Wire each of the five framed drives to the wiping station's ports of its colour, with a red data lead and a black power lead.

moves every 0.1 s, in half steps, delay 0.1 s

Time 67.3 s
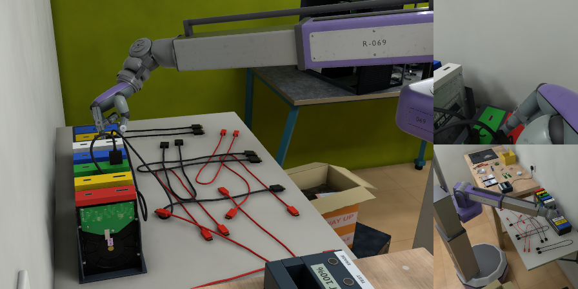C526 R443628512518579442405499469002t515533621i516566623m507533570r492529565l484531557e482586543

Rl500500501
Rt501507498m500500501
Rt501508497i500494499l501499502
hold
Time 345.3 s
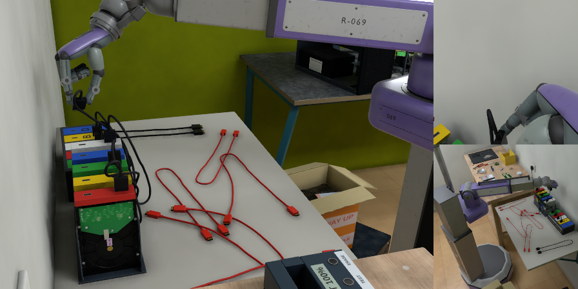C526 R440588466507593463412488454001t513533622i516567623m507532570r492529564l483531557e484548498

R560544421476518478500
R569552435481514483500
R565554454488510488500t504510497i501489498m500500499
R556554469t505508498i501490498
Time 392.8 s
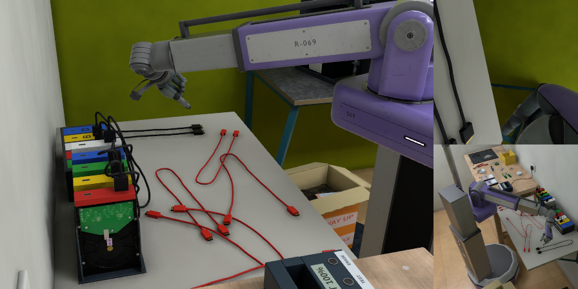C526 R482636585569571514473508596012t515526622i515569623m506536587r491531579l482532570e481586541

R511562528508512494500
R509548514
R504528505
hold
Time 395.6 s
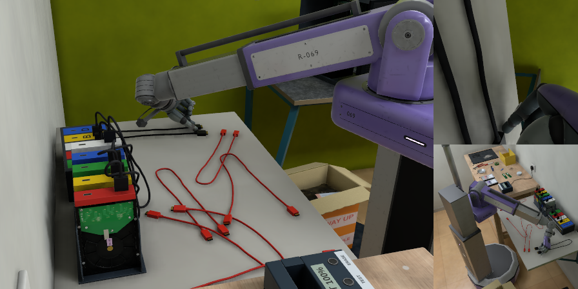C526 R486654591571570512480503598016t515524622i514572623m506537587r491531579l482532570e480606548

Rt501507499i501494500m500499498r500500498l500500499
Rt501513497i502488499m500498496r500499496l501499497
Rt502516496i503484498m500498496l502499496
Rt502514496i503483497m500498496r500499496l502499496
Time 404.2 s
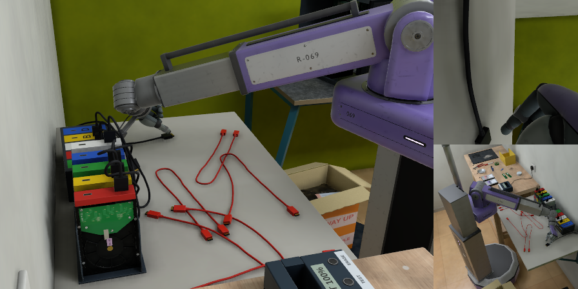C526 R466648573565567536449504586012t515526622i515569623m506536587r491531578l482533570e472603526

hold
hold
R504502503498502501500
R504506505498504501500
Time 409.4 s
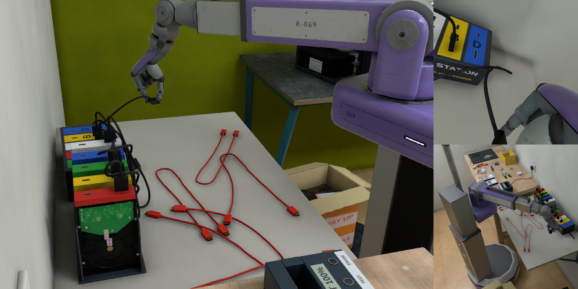C526 R461623566527596494406528520001t515533622i515566623m507532570r492529564l483531557e496565555

R467480476448460520500
R461486474449460519500
R455490470451462518500
R441496459460470514500
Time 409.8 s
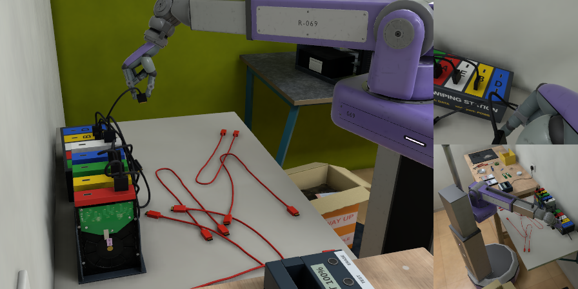C526 R453618559519591464402513483001t515533622i515566623m507532570r492529564l483531557e491568570

R427502448472480511500
R413508446t502520492i504478494r500500498
R409514452t502522491i504476493
R418522461t502524490i504475493
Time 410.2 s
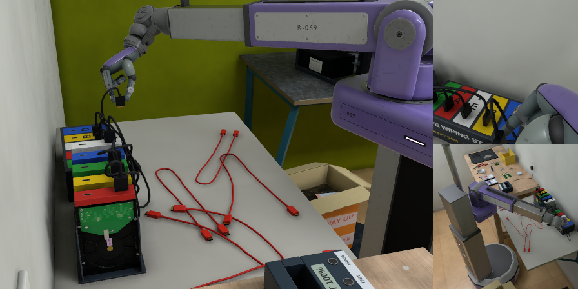C526 R442618552519585450406501467001t515533622i515566623m507532570r492529564l483531557e476574573

R439532473i504474492
R466538485t503523490
R486538493t503520492i502478494
R499524498t505512496i497486496m500500499l501500500
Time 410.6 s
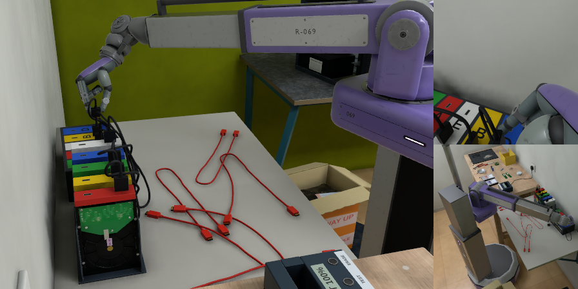C526 R426624545519584450406501466000t512534621i520566623m507532570r492529564l483531557e464580570

R503510501500500500500t507509497i497489497
Ri500489498
Rt502511497
hold
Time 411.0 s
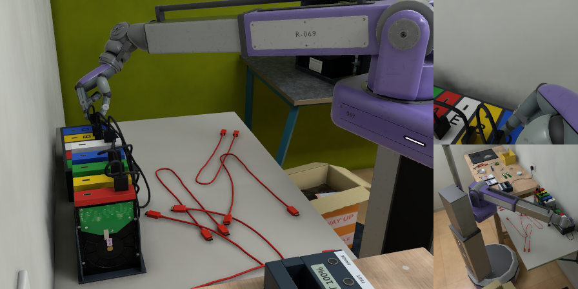C526 R426627545519584449406501466002t516532622i515566623m507532569r493529563l483531556e463583570

hold
hold
R514496502
R529494506
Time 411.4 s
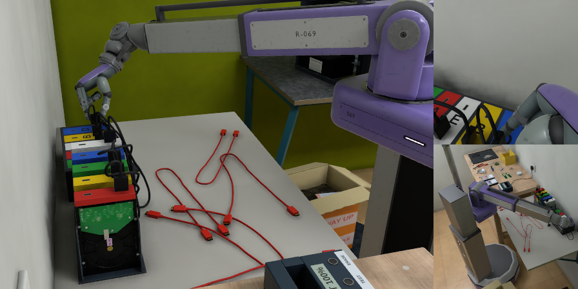C526 R426627545519584449406501466003t516531622i515565623m507532569r493529563l483531556e463583570

R552494511
R567498515
R580504520
R584510523
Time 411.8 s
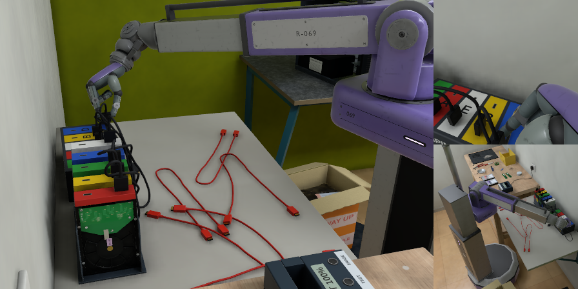C526 R435627547518584449406501467003t516531622i515565623m507532569r493529563l483531556e471582571

R573516519t500514495m500500501r499500499
R555520514t501516494i502487497
R524514504t501519493i502484496
R496502497t501511496i502490498
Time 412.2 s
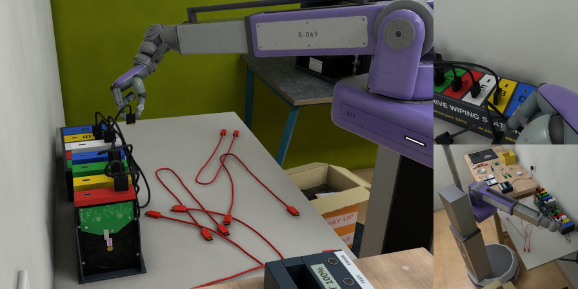C526 R449630551518584449406500467002t515532622i515566623m507532570r492529563l483531556e485585573

R469484490
R453470485
R441470482i501489498
R433480479
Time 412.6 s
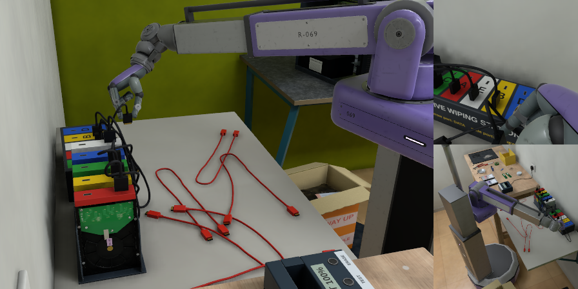C526 R445628550519584449406501466002t515532622i516566623m507532570r492529563l483531556e481583573

R428490479
R433500480
R448508483
R463510487
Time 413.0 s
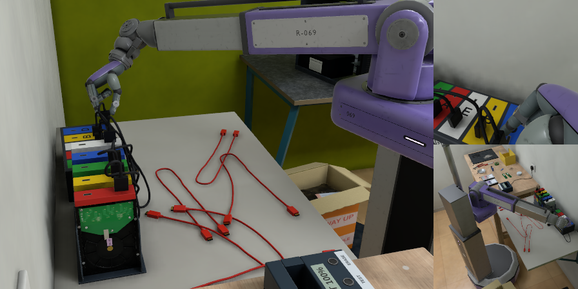C526 R433626546519584450406501466002t515532622i515567623m507532570r492529563l483531556e468581570

R481506491
hold
hold
hold
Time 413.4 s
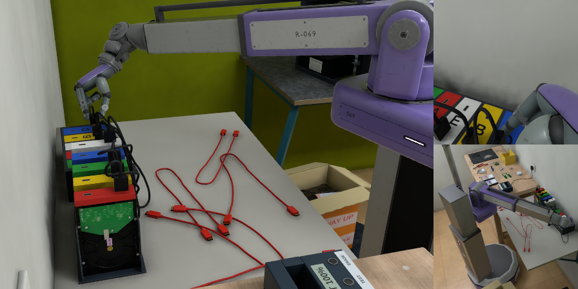C526 R426628544519584449406501466002t515532622i515567623m507532570r492529563l483531556e463583569

hold
hold
hold
R502496499
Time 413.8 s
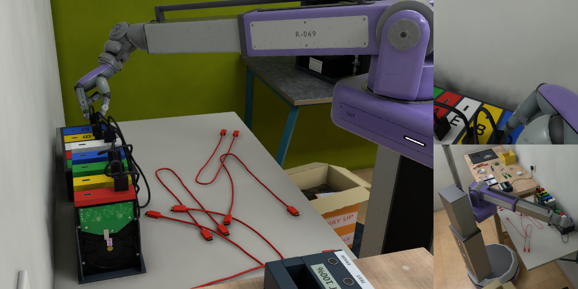C526 R426628544519584449406501466002t515532622i515567623m507532570r492529563l483531556e463583569

hold
hold
hold
R503506501489502501500
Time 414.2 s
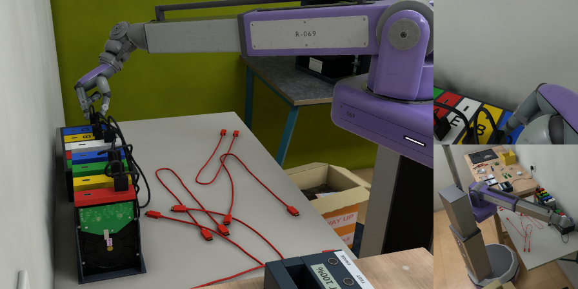C526 R426627544519584449406501466002t515532622i515567623m507532570r492529563l483531556e463582569

R504514503480504500500
R504514503483502501500
R502510499
R502506499498500501500
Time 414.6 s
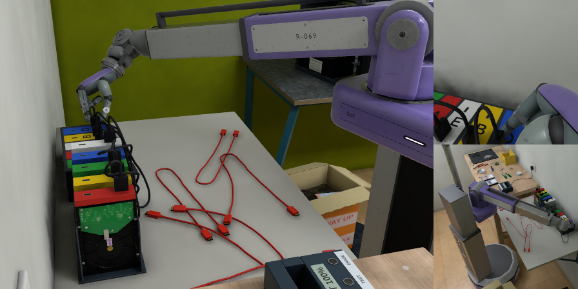C526 R426629545518579442405497468002t515532622i515567623m507532570r492529563l483531556e464587572

R502506499t500510497
Rt500511497i502487497
Rt500513496i502484496
Rt501516494i503481495
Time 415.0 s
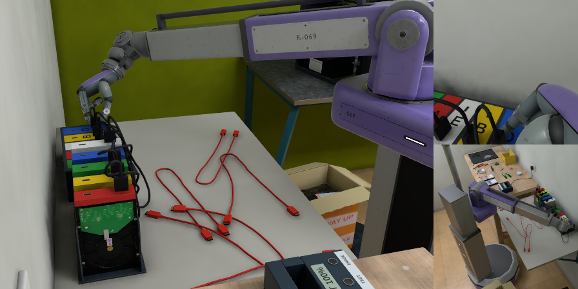C526 R426630545517579441405497468002t515532622i516566623m507532570r492529563l483531556e464589573

Rt501519493i503480495
Rt501522491i503478493
Ri503477493
Ri503478494
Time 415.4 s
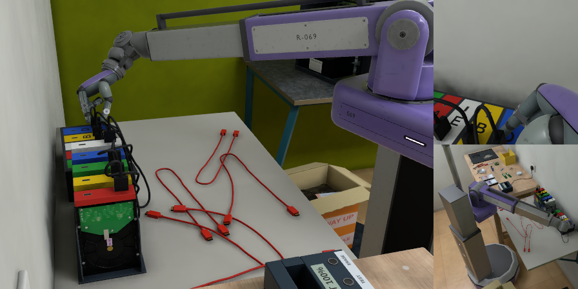C526 R426630545517579441405497468002t515532622i516566623m507532570r492529563l483531556e464589573

R500504500507500501500t502520492
R499504503518500505500t501519493i503479494
R499502503528500509500t501518493
R502502499532502512500i503480494
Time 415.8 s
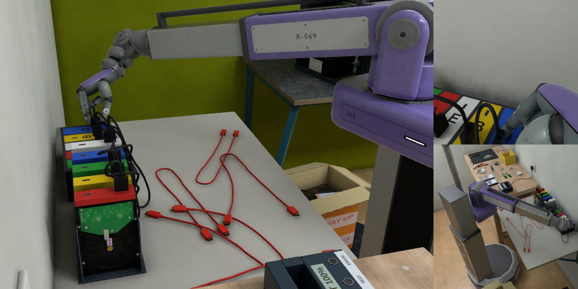C526 R426630545516583447405497468001t515533622i515566623m507532570r492529563l483531556e464587572

R502502495535502512500
R504502494535502512500
R504500494534500511500
R503498492534500511500
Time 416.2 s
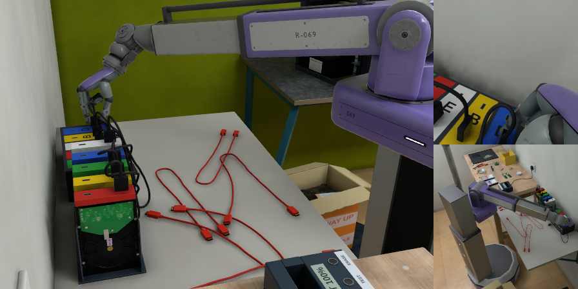C526 R426631546508594466405497468001t515533622i515566622m507532570r492529563l483531556e468582564

R501498493527500510500
R502502495516502506500
hold
Rt502518494i503481495
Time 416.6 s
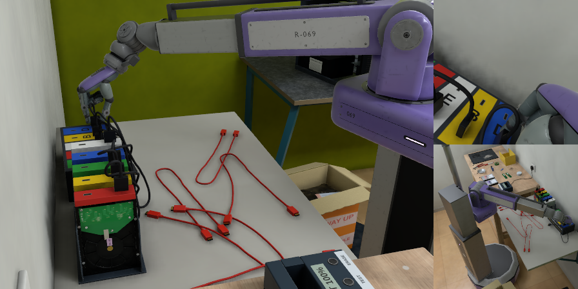C526 R426631545504598480405497468001t514533622i515566622m507532570r492529563l483531556e471579556

hold
hold
hold
hold
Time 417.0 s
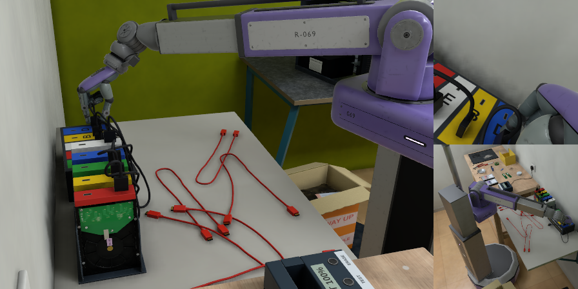C526 R426631545503598480405497468002t513532622i515566622m507532570r492529563l483531556e472579556

hold
R504502494500502500500t504522491i504477493l501500501
R504502489500506500500t506533483i506465486l501500502
R505502491t507535482i507463485l501500501
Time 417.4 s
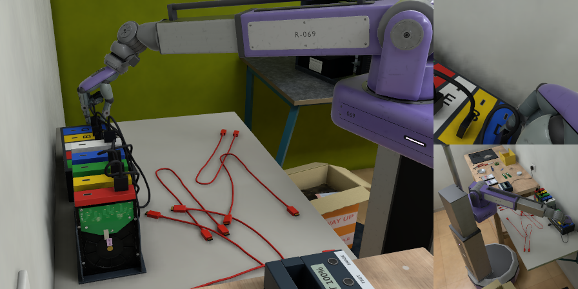C526 R426631545503598480405497469001t513533622i516565623m507532570r492529563l483531556e472579555

R504504498i506463484
hold
R499504503
R497504499
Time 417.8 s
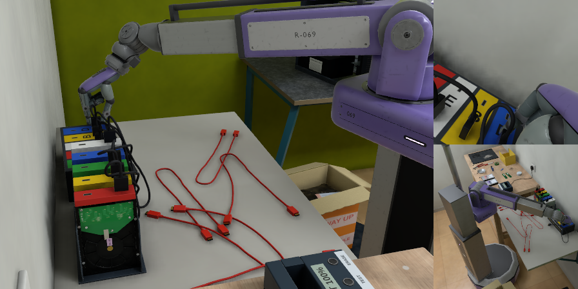C526 R427631544503598480404497471001t514533622i515565622m507532570r492529564l483531556e473579554

R494506496
R496506495
R499506498
R503506501
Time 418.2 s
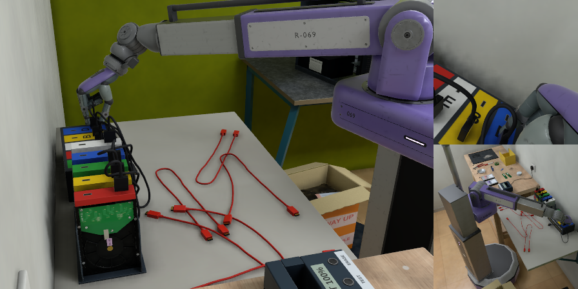C526 R426631544503598480404497471001t515533622i515565622m507532570r492529564l483531556e472580554

R505506502
hold
R502506499
R499506498
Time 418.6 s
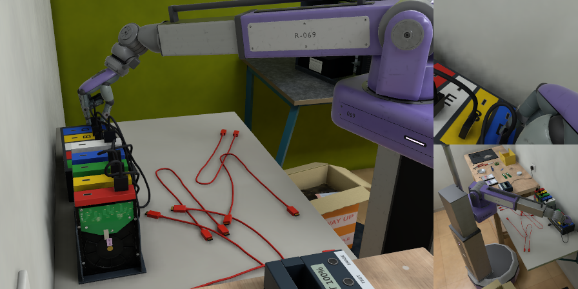C526 R426632544503598480404497471001t515533622i515565622m507532570r492529564l483531556e473580554

hold
hold
hold
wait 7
R501504502502498499500t506538479i508461482
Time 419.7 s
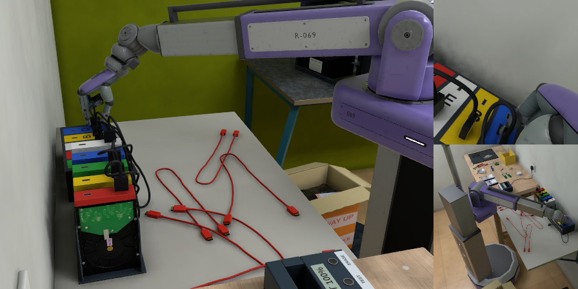C526 R426632544503598480404497471001t515533622i515565622m507532570r492529564l483531556e472580554

R502504504502494499500t506538478i508460481
R501504502500490500500
R501506502500488500500
R502506499500490500500
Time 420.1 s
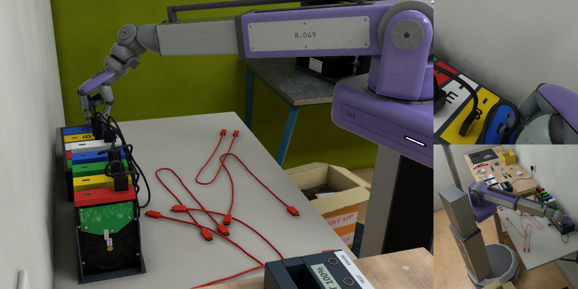C526 R426632545504598480406497467001t515533622i515565623m507532570r492529564l483531556e472580555

R503506501
R504506498500504500500
R504506498500512500500
R501504497500516500500
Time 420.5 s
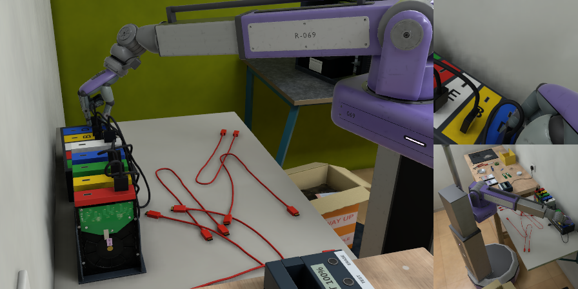C526 R427633545504598480407497465000t515533622i515565623m507532570r492529564l483531556e471581556

R501504497502514499500
R502506499502510499500
hold
R503506501500494500500
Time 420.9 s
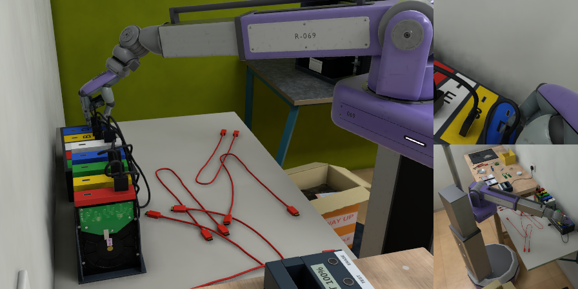C526 R427633545502598480404497474000t515533622i515565623m507532570r492529564l483531556e473581554

R502504499500486500500
R500504500500484500500
R499504498500484500500
R502506499
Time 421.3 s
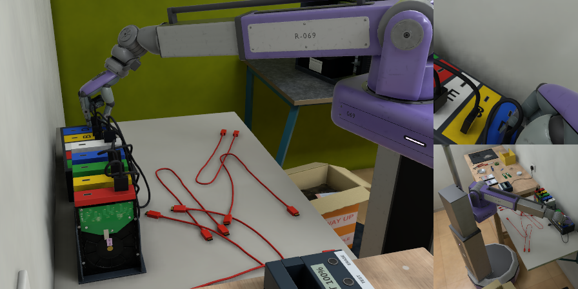C526 R427633545504598480406497466000t515533622i515565623m507532570r492529564l483531556e472581555

hold
R504506500502504499500
R503504501502510499500t505537479
R502506499500514500500
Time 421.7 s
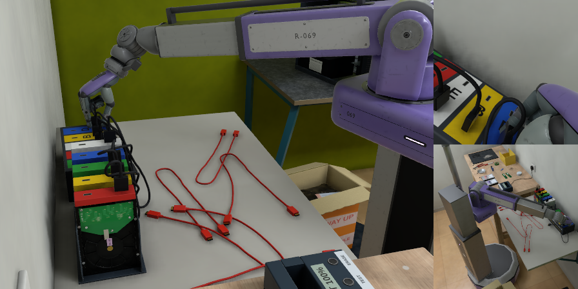C526 R427633545504598481406497465000t515534621i515566623m507532570r492529564l483531556e471581556

R501506497500516500500
hold
R502506499
R502508499500494500500
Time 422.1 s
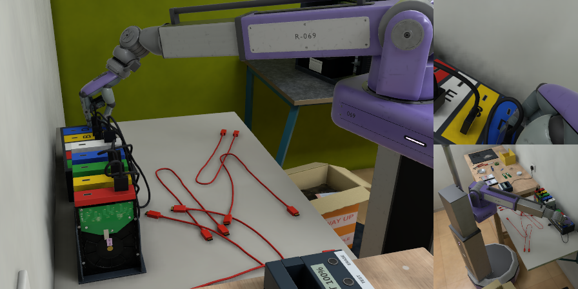C526 R427633545503598480404497473000t514534621i515566623m507532570r492529564l483531556e473581554

R500508500500488500500
hold
hold
hold
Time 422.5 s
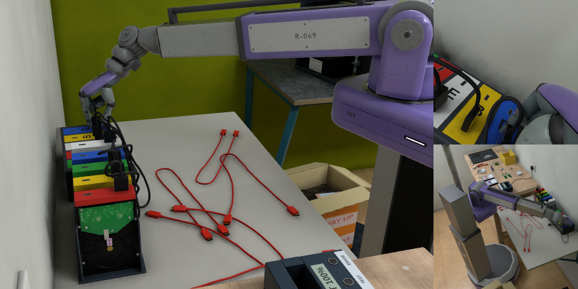C526 R427633545504598480405497468000t515534621i515566623m507532570r492529564l483531556e472581555

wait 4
R501502497
R501494497t504531485i507464485
R502486499t503528488i506468488
R504476500t502525489i505471490
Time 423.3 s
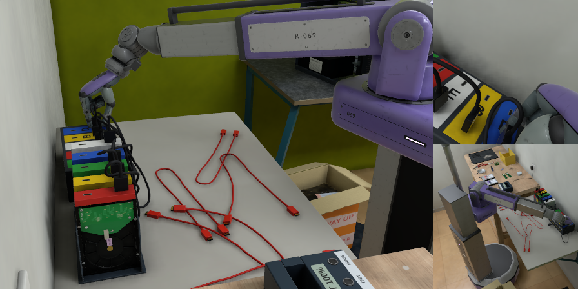C526 R427633545504598480405497468000t515533622i515565623m507532570r492529564l483531556e472581555

R514466502t502519493i504479494m500500499
R528462507t502511497i502489498r500500498l500500499
R545470516502502499500t503510497i501491498
R559480527507508497500r500500499l501500500
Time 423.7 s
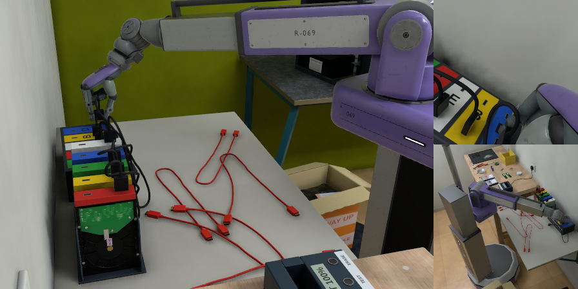C526 R430628545504598480405497468002t513531622i517565623m507532570r492529563l483531556e475576556

R572492539519522493500i500492498l501500501
R578502548528536489500t502512496i500491498
R578510554537546485500t502513495i501488497
R576516557541550483500t502515495i502486497
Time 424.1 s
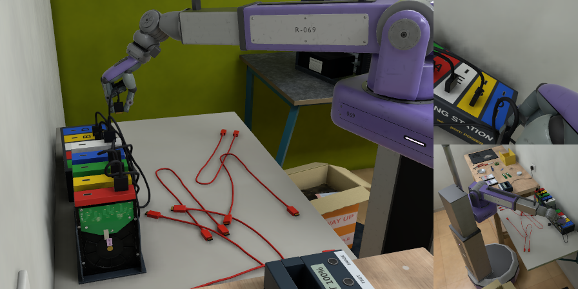C526 R443626553506599490402504481003t514531622i515566623m507532569r492529563l483531556e488572554

R571522557542550482500t502517494i502483496l501500501
R569526558543552484500t503519493i503481495
R565526558543552484500t503520492i503479494
R562528557543552484500m500500501
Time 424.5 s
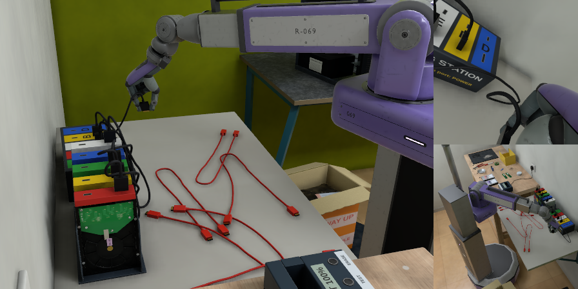C526 R456629564516598510402515512002t515532622i515565623m507532569r492529563l483531556e498572545

R563532559542550482500
R563536559542550482500i503480495
R564538561542552482500
R564540561542552482500
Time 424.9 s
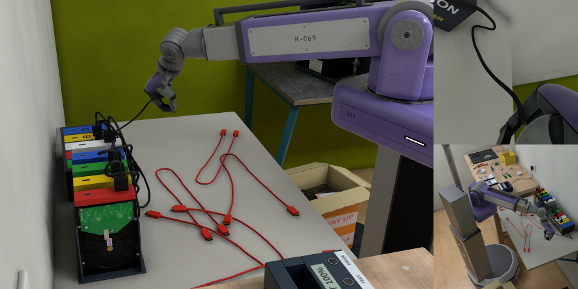C526 R469635576533590528414516549002t515532622i515565622m507532570r492529563l483531556e500580539

R565546562542552482500
R564550561541548483500
R558552552533538486500
R551548542524526491500
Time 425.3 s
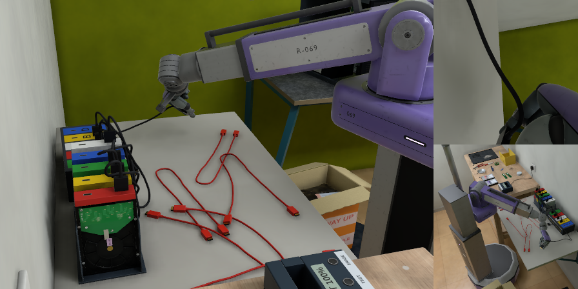C526 R483643588554577535438507578002t515531622i515564622m507532570r492529563l483531556e496594540

R540542528513514494500
R527536516
R514522507t502516495i502488497
Rt501510497i501494499m500500499
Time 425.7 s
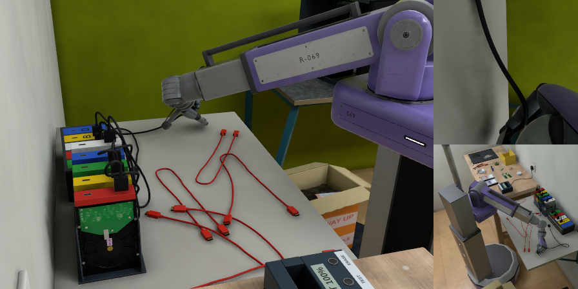C526 R493652596564568536452499588002t515531622i515564622m507532570r492529563l483531556e497605543

hold
hold
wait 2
R500502500t501509498i500493499
Rt500504499i500497500
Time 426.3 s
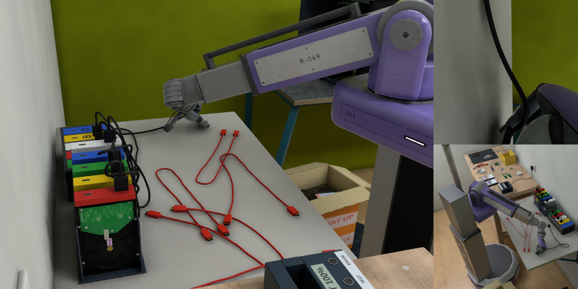C526 R494653596564568536452499588003t515531622i516565623m507532569r492529563l483531556e498607544

R500502500t500500499i500501500r500500501l500500501
Rt501500500r500500501l499500500
Rt501499500i500501500r500500499l500500499
Ri500501500r500500499l501500500
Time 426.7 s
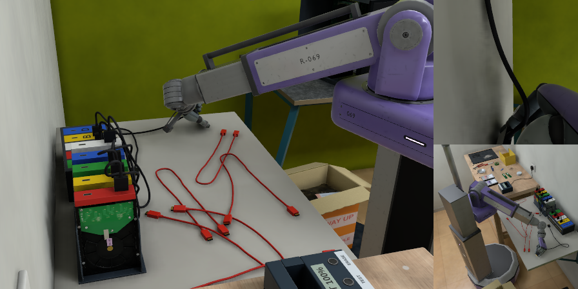C526 R494654596564568536452499588005t513530622i515566623m507532569r492528564l483531556e498607544

Rt502497500i500503500l501500500
R499498498t502492500i500506500m500500503r500500503l500500502
R492488497t502490500i500507500m500501506r499501506l500499506
R484478494498502496500t503491500i500504500m499502512l500500506
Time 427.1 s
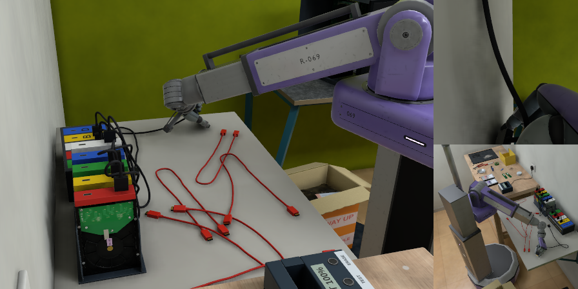C526 R494654596564568536452499588009t514528622i515570623m507532570r493528564l483531556e498607544

R479472492497504495500t501497500i500501500m499503508r499502509l500501509
R476472491497506495500t500501500i500499500m500501504l500501506
R476472491497504495500t499503500m500501503r500502507
R478476491497504495500m500501503r500501503l500501502
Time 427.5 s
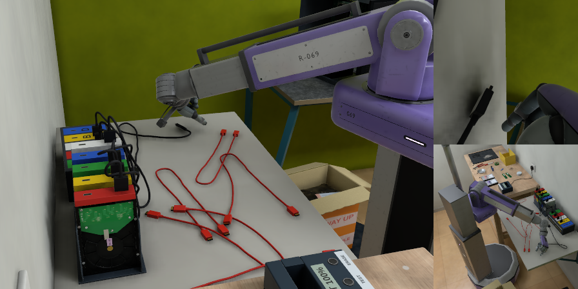C526 R491650595566567534453501588019t516520622i515574623m506534580r492530573l482531564e493603544

R486484493r500501502l500501505
Rm500501503
Rm500501503
hold
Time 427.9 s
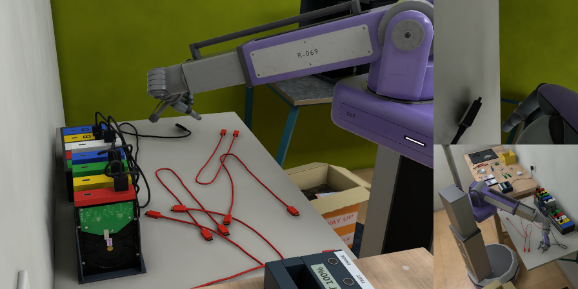C526 R487646594569566531455504589017t515522622i515573623m507535582r492532577l482532569e488601544

Rm500501502
R498492496492496497500t500504500i500496500m500500502
R495478494477486493500t500505500i500495500
R494474492461474492500t500505500i500495500
R497480493451464490500t500505499i500494499
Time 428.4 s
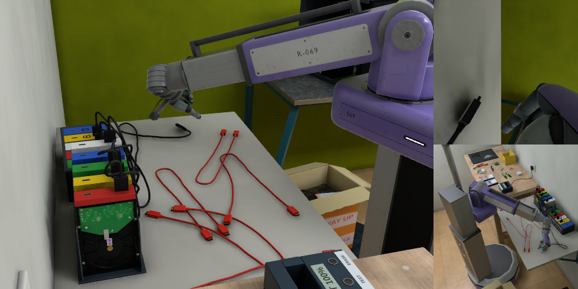C526 R487645593569566530454507588015t515524622i515571623m507536586r492532578l482532570e489598545

R497488493447458492500t501518494i502481496m500499497r500499497l501500498
R497492493450454493500t500501500i500499500m499500500r500499500l500500501
R496490491454450497500t501507498i501493499m500500499r500499498l500500499
R498492490459446502500t500493503i499508502m500501502r500500501l500501502
